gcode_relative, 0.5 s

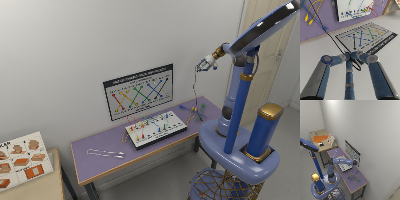R 471 -124 452, 50 49 -71, 51 50 70, 8, tips 0 -9 144, 12 4 145, -13 5 145. Base. Camera -480 987 1157, 69 -45 -57, -58 -81 -6

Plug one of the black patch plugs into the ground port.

G91 G1 X1.5 Y-1.5 Z35.5 A0.0 B0.0 C0.0 S0.0
